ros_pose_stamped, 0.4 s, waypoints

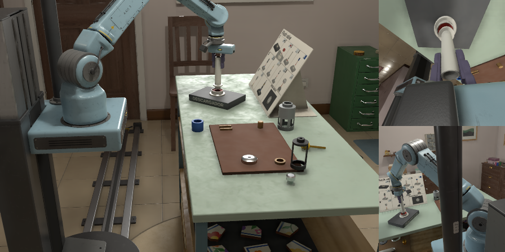R 547 348 159, 0 1 -100, 89 -45 -1, 25. Base. Camera 328 -1369 612, 6 92 -39, 100 -7 -1
pose: {position: {x: 0.5467, y: 0.3483, z: 0.1590}, orientation: {x: -0.851, y: -0.526, z: 0.000, w: 0.003}}
gripper: {position: 0.0247}
base: {forward: 0.0000, left: 0.0000, turn_left: 0.000}

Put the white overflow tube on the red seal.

pose: {position: {x: 0.5459, y: 0.3492, z: 0.1521}, orientation: {x: -0.851, y: -0.526, z: 0.000, w: 0.003}}
gripper: {position: 0.0166}
